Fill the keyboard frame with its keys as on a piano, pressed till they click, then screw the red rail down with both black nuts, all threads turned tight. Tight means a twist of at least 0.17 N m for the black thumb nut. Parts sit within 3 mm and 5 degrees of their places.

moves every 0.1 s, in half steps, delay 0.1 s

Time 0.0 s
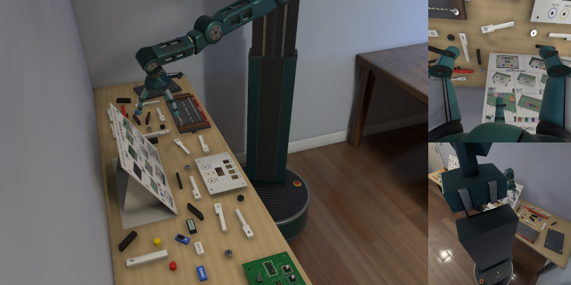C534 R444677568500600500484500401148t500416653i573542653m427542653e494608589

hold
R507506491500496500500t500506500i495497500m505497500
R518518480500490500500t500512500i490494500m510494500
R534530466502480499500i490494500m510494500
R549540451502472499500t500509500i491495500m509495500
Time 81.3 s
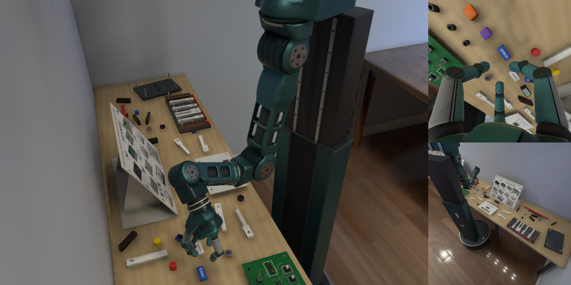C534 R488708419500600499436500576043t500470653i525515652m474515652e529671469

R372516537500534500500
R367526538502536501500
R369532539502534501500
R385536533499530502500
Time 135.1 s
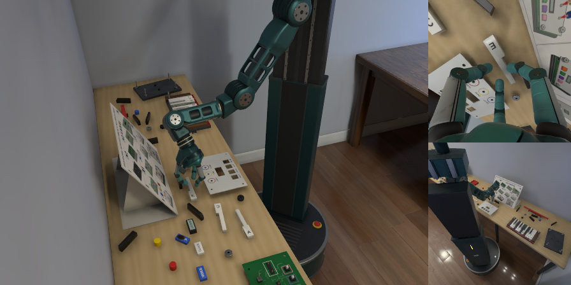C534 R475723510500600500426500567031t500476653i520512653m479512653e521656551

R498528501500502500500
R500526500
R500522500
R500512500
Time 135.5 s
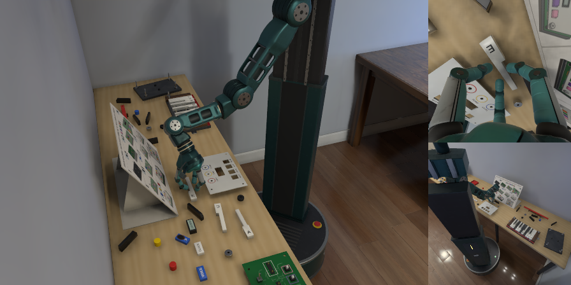C534 R475729510500600500426500568031t500476653i520512653m479512653e519655550

hold
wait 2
Rt500506500i495497500m505497500
hold
Rt500506500i495497500m505497500
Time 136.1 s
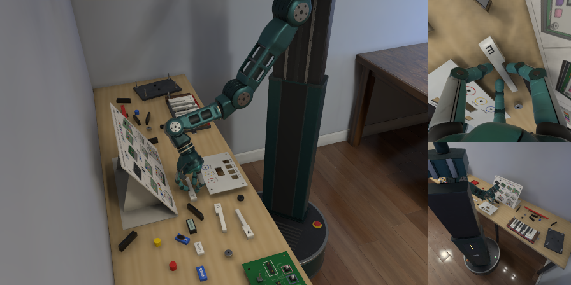C534 R475729510500600500426500568029t500477653i520511653m480511653e519655550

Rt500503498i496498498m504498498
Rt500506497i491495496m508495496
Rt500509495i487492492m512493493
Rt500509496i486492493m512493494
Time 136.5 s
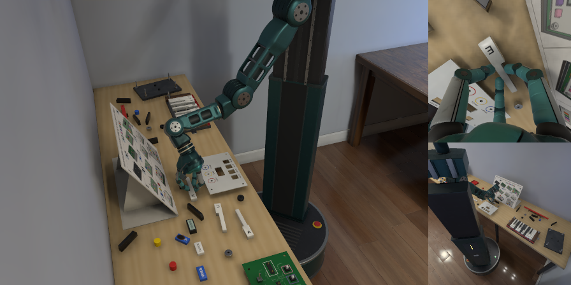C534 R475729510500600500426500568019t500483652i516509653m485509652e519655550

Rt500509496i486492492m511493494
R500498500
R500484500
R500468500
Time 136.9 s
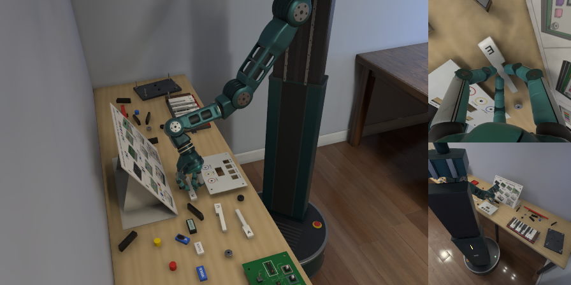C534 R475729510500600500426500568014t500486651i516509653m488507651e519655550

R495446505500496500500
R487432517499492502500
R463436546496488513500
R441452577493484525500
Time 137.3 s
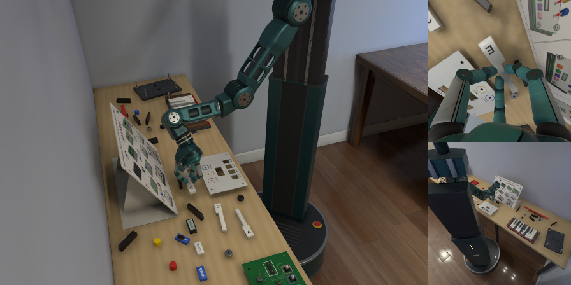C534 R473719511499600499424500565014t500487650i516509653m488507651e520656552

R431466601493482542500
R434476612496480553500
R440482618505472557500
R448484621516464554500
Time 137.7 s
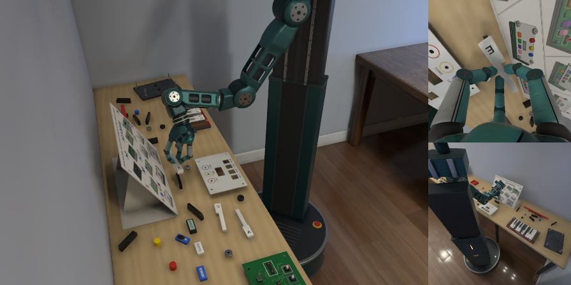C534 R459711531472596493419481556014t500487650i516509653m489507650e524661562

R456486621528458547500
R465488619537454539500
R474490615543450526500
R481492615545448517500
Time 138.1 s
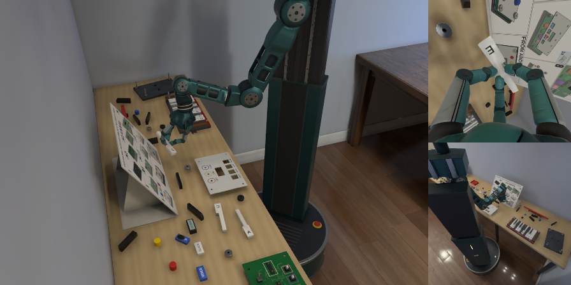C534 R449707556442582494420445525013t500487650i516509653m489507650e532666570

R487492615546448504500
R495494615548448492500
R503494617545450481500
R510498621541452472500
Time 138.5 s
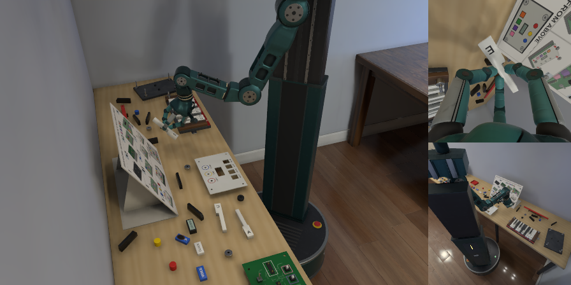C534 R446705581440580497423442475013t500487650i516509653m489507650e531665575

R517500627534456460500
R525502629526462451500
R531506621511476445500
R533514607499488444500
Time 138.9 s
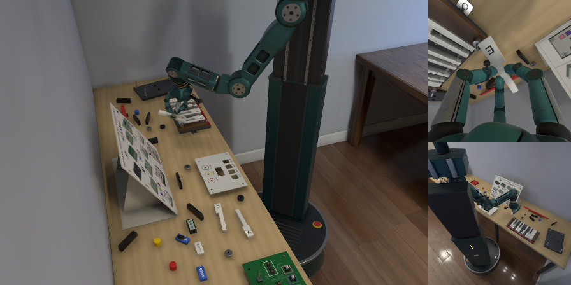C534 R451705608464593501426472439013t500487650i516509653m489507650e521660583

R530520581492496452500
R527528561491496464500
R530540556495490480500
R533548555498482493500
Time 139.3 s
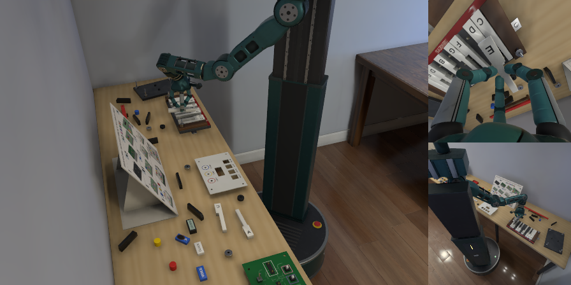C534 R458710626498600495424495435013t500487650i516509653m489507650e508647595

R526546540500484500500
R515534523501490502500
R506520510
R501508504502498501500
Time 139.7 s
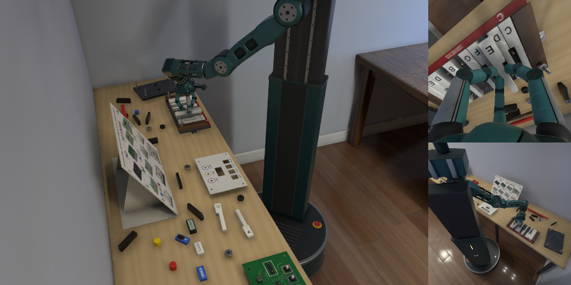C534 R464719635502600494431497427013t500487650i516509653m489507650e509646599

hold
hold
hold
hold
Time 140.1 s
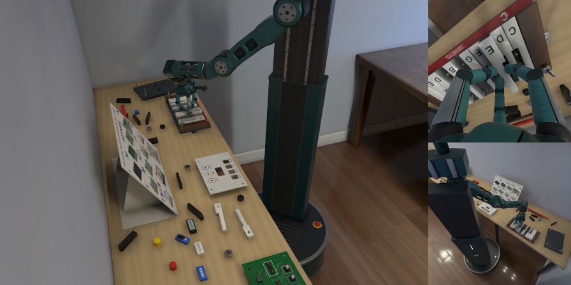C534 R464720635501600495432497427013t500487650i516509653m489507650e509646599

R499502502494498498500
R498504506490498499500
R498506508492498500500
R501510502
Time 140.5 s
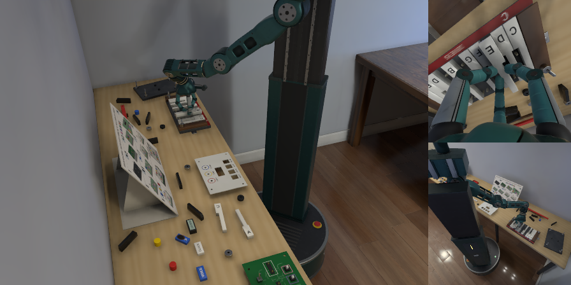C534 R463721636502599490433494426013t500487650i516509653m489507650e508644601

R502510501
R500510500
R500508500
R500508500
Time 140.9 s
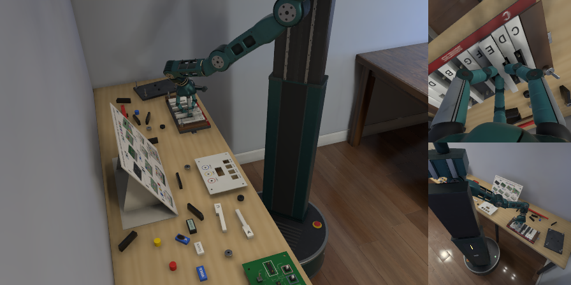C534 R464723636502599489433494426013t500487650i516509653m489507650e506642602

R500506500
R500502500
hold
hold
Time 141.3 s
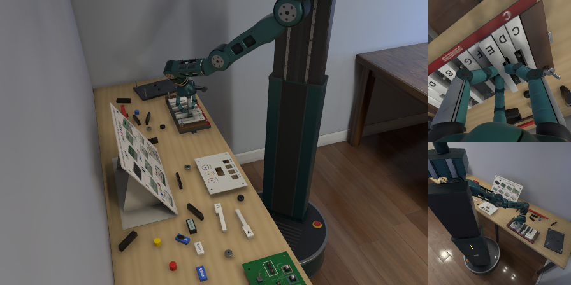C534 R464723636502599490433494426013t500487650i517510653m489506650e506641602

R500500500
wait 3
R500502500
Rt500502499i488493494m506497497
Rt500496501i496498497m498501500
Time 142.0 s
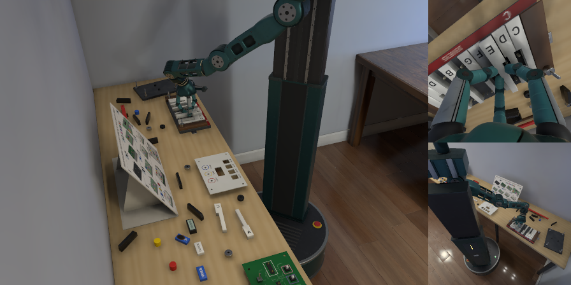C534 R464723636502599490433494426013t500487650i517510653m489506650e506641602

Rt500490503i502501500m492505502
R500498500t500489503i504502500m491505502
R501496502t500489503m491505502
R502496501t500490502
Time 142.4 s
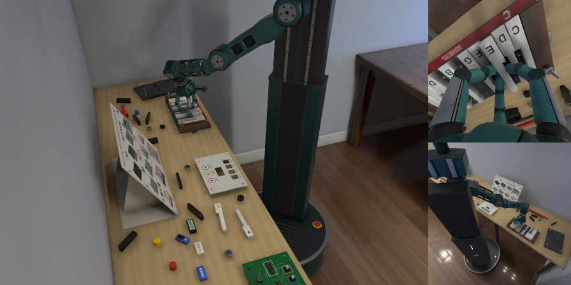C534 R463723636502599490433494426022t500482651i518511653m484509651e506641602

R502498501m498501501
hold
hold
hold
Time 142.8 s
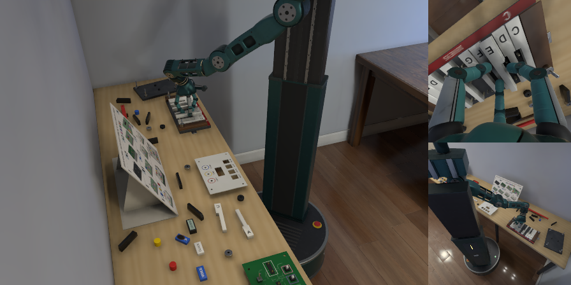C534 R464722636502599490433494426033t500474653i521512653m479512653e507642602

R500486500t500499501
R501472498t500500501
R504476487498502499500t500503500
R509488475
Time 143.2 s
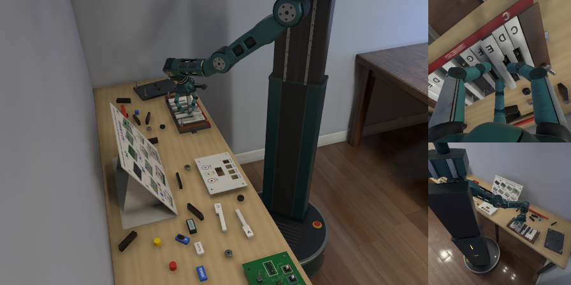C534 R463719636502599490433494426034t500473653i521512653m479512653e508644601

R509496474499500498500t500503499
R506500477
R504506487
R501514496
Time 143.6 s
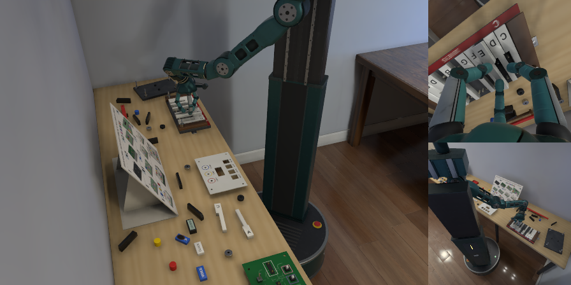C534 R465718631503599489433494426031t500476653i521512653m479512653e511648598

R500516500
R500516500
R502522499m499500500
R502528499
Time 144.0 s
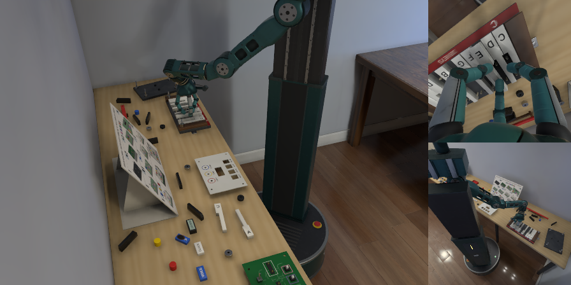C534 R465719631503599489433494426030t500477652i521512653m480511652e510647598

R502536499
R501540498m499501502
R501540496t500499501i496498498m500500501
Rt500501501i492495497m504498500
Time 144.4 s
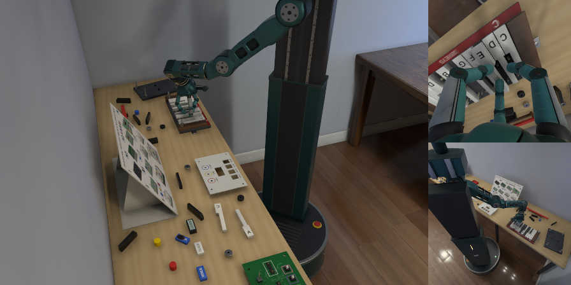C534 R465720632503599490433495426027t500479650i521512653m481511650e509646599

hold
Rt500501501
Rm503498500
R500530494
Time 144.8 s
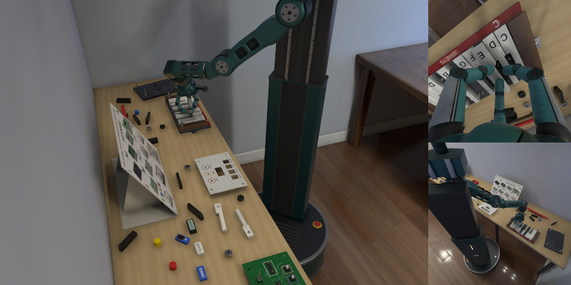C534 R465720632503600491432495427020t500480649i514508650m483510649e508645599

R503518490t500500501m502499500
R503506490t500500501i498499498m502499500
R502494492i498499499
R502486494t500499502i501500500m500500501
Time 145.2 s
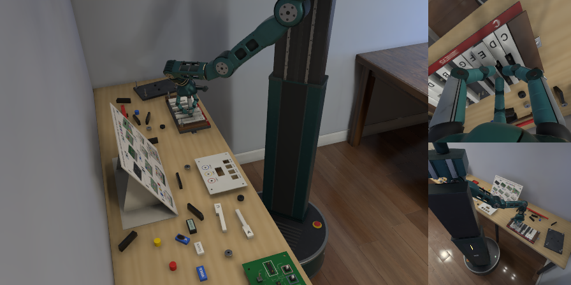C534 R465720632503599490432495426015t500483648i513507650m486508649e510647598

R502480499t500493504i509505504m493504504
R502484501t500494503
R500492500
hold
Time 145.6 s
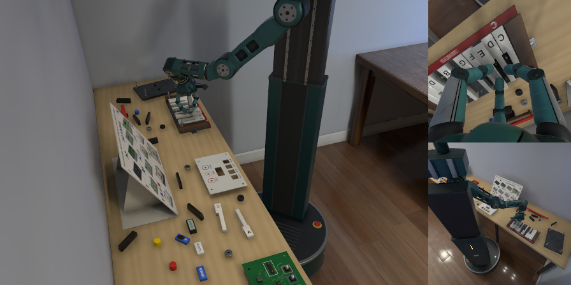C534 R465717631503599489433494426025t500478652i518510652m482510652e511648598

hold
R500500500
hold
R500498500
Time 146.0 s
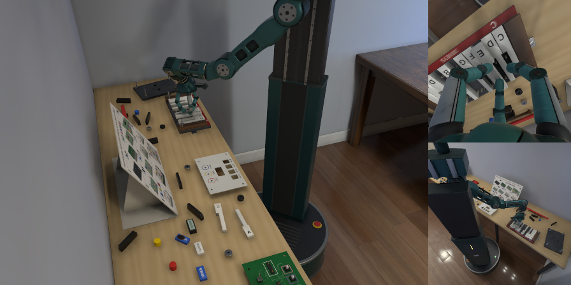C534 R465717631503599488433494426030t500476652i520512653m480511652e511648598

R501498498
hold
hold
hold
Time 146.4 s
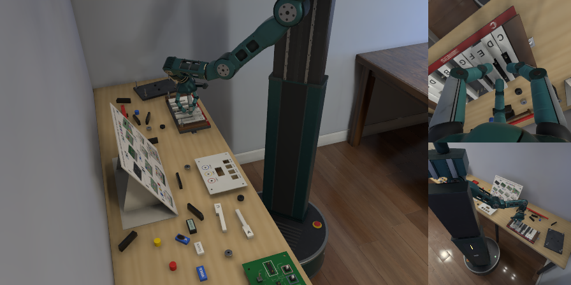C534 R465717631503599488433494426030t500476652i520512653m480511652e511648598

hold
R495500517512500503500
R492502531523500506500
R494508523519500505500
